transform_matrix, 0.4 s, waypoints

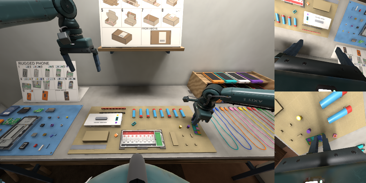R 423 -325 41, 0 0 -100, 96 -28 0, 15. L 511 237 321, 0 0 -100, 0 100 0, 110. Base. Head 0 38. Camera 116 0 495, 79 0 -61, 0 -100 0
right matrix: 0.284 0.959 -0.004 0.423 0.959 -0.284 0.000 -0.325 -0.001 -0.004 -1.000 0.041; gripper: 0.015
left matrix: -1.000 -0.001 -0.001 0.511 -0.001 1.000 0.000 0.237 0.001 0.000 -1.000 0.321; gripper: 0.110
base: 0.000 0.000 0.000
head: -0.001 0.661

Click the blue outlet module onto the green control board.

right matrix: 0.932 0.363 -0.002 0.421 0.363 -0.932 -0.002 -0.340 -0.003 0.001 -1.000 0.038; gripper: 0.000
left matrix: -1.000 0.000 0.000 0.511 0.000 1.000 0.000 0.237 0.000 0.000 -1.000 0.321
head: 0.001 0.660
